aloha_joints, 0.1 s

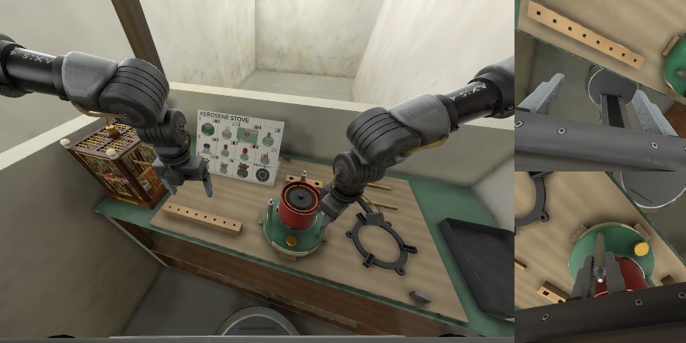R joints 121 27 -124 136 -58 6 153, 385 -209 199, 0 -1 -100, -64 77 0, 15. L joints 123 27 -115 124 -67 20 -1, 440 189 260, 0 0 -100, -8 -100 0, 97. Torso joints 754. Base. Head 0 45. Camera 131 0 652, 70 0 -71, 0 -100 0
[2.144, 0.477, -2.002, 2.158, -1.164, 0.341, -0.013, 0.88, 2.113, 0.475, -2.167, 2.381, -1.014, 0.112, 2.671, 0.14, 0.754, 0.000, 0.000, 0.000, -0.002, 0.789]

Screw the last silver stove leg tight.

[2.146, 0.478, -2.002, 2.158, -1.164, 0.343, -0.014, 0.88, 2.122, 0.469, -2.178, 2.380, -1.001, 0.116, 2.840, 0.27, 0.753, 0.000, 0.000, 0.000, -0.002, 0.789]
